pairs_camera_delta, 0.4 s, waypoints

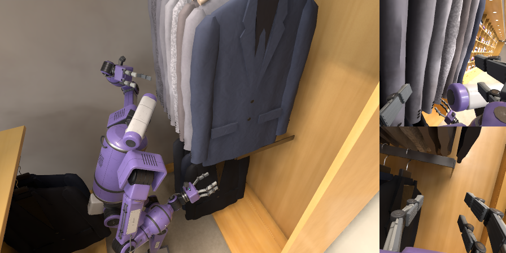R 124 323 1372, 85 -48 20, 48 56 -67, 83. L -243 -249 1221, 89 32 -32, -41 24 -88, 128. Camera 2100, -4 -75 -66

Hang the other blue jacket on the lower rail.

R: position x=+77 y=+23 z=-131 rotation rx=-8.1 ry=-13.4 rz=+6.6 grip=+1 | L: position x=+0 y=+0 z=+0 rotation rx=+0.0 ry=-0.1 rz=+0.0
